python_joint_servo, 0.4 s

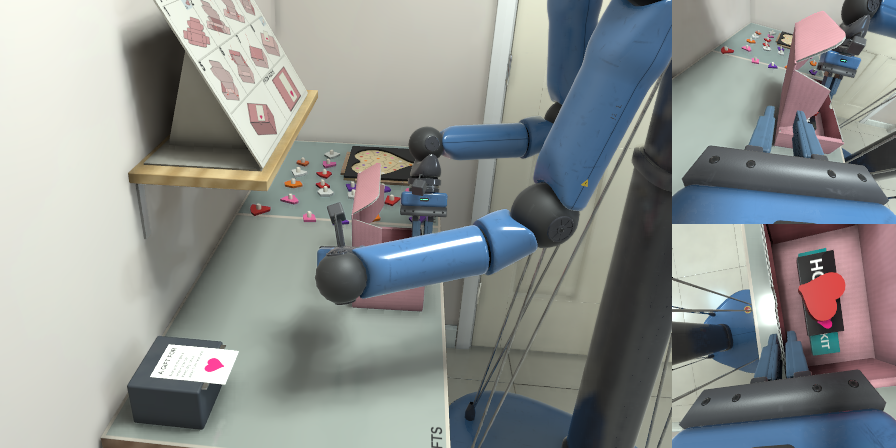R joints -15 -16 107 24 -84 105, 327 -57 42, 1 42 -91, 100 -3 0, 12. L joints 17 11 74 66 -106 80, 470 130 136, -4 -93 -37, -100 3 3, 28. Torso joints 771. Base. Camera 443 1093 704, 5 -88 -47, -100 -6 1
right.servo_j([-0.256, -0.283, 1.871, 0.420, -1.467, 1.834])
right.gripper.move(0.012)
left.servo_j([0.293, 0.184, 1.296, 1.147, -1.841, 1.389])
left.gripper.move(0.028)
torso.move(0.771)
base.move(0.000, 0.000, 0.000)

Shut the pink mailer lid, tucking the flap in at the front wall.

right.servo_j([-0.254, -0.282, 1.875, 0.419, -1.473, 1.833])
right.gripper.move(0.020)
left.servo_j([0.289, 0.195, 1.273, 1.141, -1.842, 1.376])
left.gripper.move(0.000)
